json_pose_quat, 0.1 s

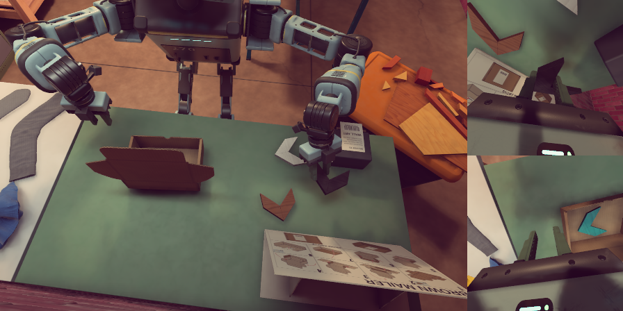R 524 -227 181, -7 -1 -100, -3 100 -1, 32. L 617 443 114, 37 22 -90, -49 87 1, 34. Base. Camera 981 188 899, -46 -1 -89, -7 100 2
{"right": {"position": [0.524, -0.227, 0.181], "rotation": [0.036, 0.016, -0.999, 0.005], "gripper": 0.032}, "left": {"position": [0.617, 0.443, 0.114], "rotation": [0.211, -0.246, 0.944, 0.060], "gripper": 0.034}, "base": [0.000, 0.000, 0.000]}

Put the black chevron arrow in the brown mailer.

{"right": {"position": [0.524, -0.226, 0.181]}, "left": {"position": [0.600, 0.380, 0.124], "rotation": [0.209, -0.209, 0.954, 0.051], "gripper": 0.026}}
